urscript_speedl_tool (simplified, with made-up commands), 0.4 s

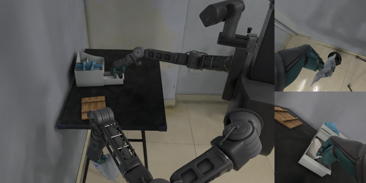R -120 930 1361, -23 97 -1, -97 -23 -10, 6, tips 14 37 124, 24 56 125, 6 60 125, -10 41 62. L -142 883 687, 25 91 34, 53 -42 74, 0, tips 16 -44 125, 22 -54 127, 4 -44 123, -12 -47 122. Base. Camera 1737, 1 61 79, 100 -2 0

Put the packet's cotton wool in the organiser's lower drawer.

right: speedl(in_tool([0.000, 0.005, -0.010, 0.17, -0.01, 0.00]), a=5)
right: rq_move(196)
right: set_thumb([0.002, -0.008, -0.002])
right: set_index([-0.002, 0.002, -0.002])
right: set_middle([0.000, 0.001, -0.001])
right: set_ring([0.000, -0.004, 0.009])
left: speedl(in_tool([0.000, 0.000, 0.000, 0.00, 0.00, 0.00]), a=5)
left: rq_move(255)
left: set_thumb([0.000, 0.000, 0.000])
left: set_index([0.000, 0.000, 0.000])
left: set_middle([0.000, 0.000, 0.000])
left: set_ring([0.000, 0.000, 0.000])
set_base([0.000, 0.000, 0.000])
